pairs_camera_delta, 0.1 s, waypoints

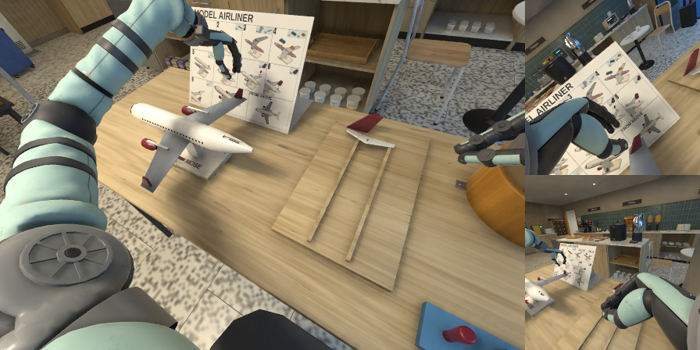R 222 -25 238, -62 25 75, 36 -76 54, 0, tips 11 34 103, 18 40 105, 3 41 105. L -78 -269 577, 25 65 72, -54 71 -45, 20, tips 13 -23 105, 18 -56 105, 3 -56 105. Base. Head 32 42. Camera 472, -11 -61 -79

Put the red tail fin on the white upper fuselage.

R: position x=+1 y=+1 z=-1 rotation rx=+0.4 ry=+0.2 rz=+0.6 thumb thumb_x=+1 thumb_y=+3 thumb_z=+0 index index_x=+0 index_y=+1 index_z=+0 middle middle_x=+1 middle_y=+0 middle_z=+0 | L: position x=+1 y=+0 z=-1 rotation rx=+0.0 ry=+0.3 rz=-0.1 thumb thumb_x=+0 thumb_y=+1 thumb_z=+0 index index_x=+0 index_y=+0 index_z=+0 middle middle_x=+0 middle_y=+0 middle_z=+0 | base forward=+0 left=-47 turn_left=+0.0 | head pan=-0.1 tilt=+0.0
